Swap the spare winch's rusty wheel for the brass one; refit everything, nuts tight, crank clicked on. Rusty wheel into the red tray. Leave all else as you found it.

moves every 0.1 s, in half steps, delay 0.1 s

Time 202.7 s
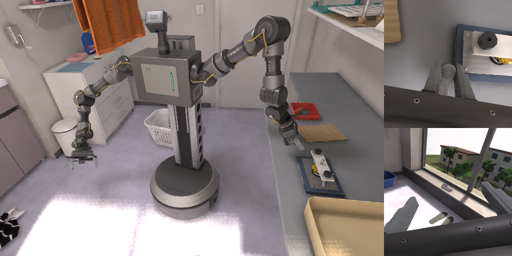C534 R339701466548507412422459454110e314647570 L612658436556581482470499405021e570541466

L515448417506490526500
L518466408506490526500
L518486408506490522500
L517496414506492519500
L514504432505494516500
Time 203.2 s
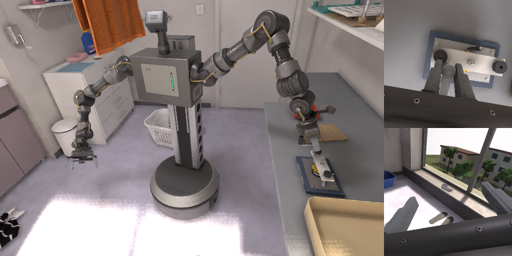C534 R339701466548507412422459454110e314647570 L615646416539591490478499402021e570541467

L509506450502494513500
L504504472
hold
hold
hold
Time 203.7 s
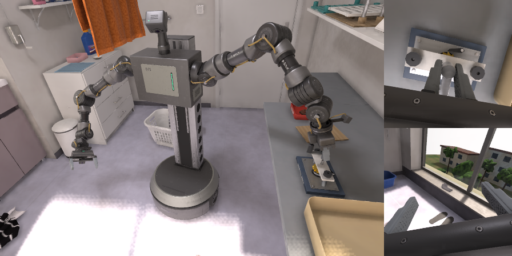C534 R339701466548507412422459454110e314647570 L617647405532595494482500402021e570548460

hold
L500508500502500501500
L500514500
L500520500
L500522500
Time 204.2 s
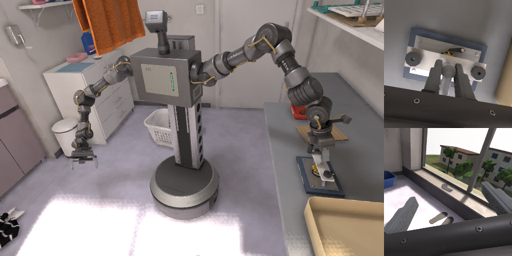C534 R339701466548507412422459454110e314647570 L617648406532595495482500402021e571549459

L500524500
L500524500
L500524500
L500522500
L500522500
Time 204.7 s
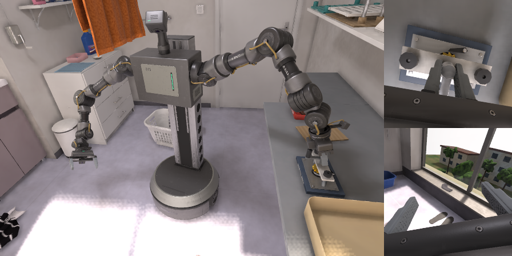C534 R339701466548507412422459454110e314647570 L617654405532595495482500402021e572552458

L502530501
hold
L502530501
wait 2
L502520501
L502510501
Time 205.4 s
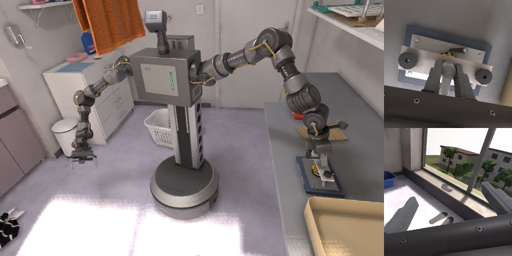C534 R339702466548507412421459454110e314647570 L617654406533594494482500402021e572553457

L502502501
L502496501
L502494501
hold
hold
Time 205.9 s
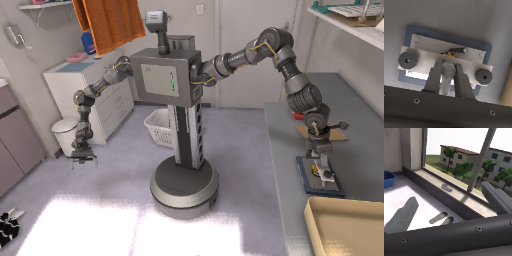C534 R339701466548507412422459454110e314647571 L617654406532595494482500402021e572552458

L500494500500500500534
hold
hold
hold
hold
hold
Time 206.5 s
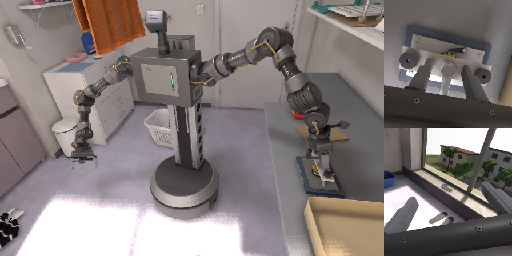C534 R339701466548507412422459454110e314647570 L617653406532595494482500402055e572552458

L502494501
L502482501
L500468500
L498460499
L493450508496510498500e487458525
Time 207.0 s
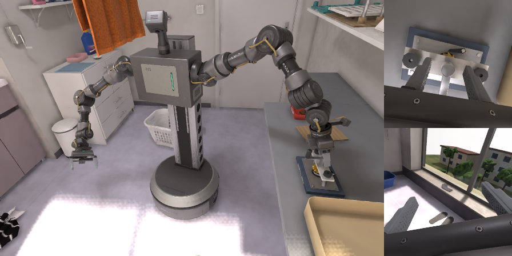C534 R339701466548507412422459454110e314647570 L617649405532595494482500402055e571550459

L485438519490524490500
L474422531481540481500
L465408543478548474500e509414626
L459408551476552469500e530434650
L454420555477554467500e548464663
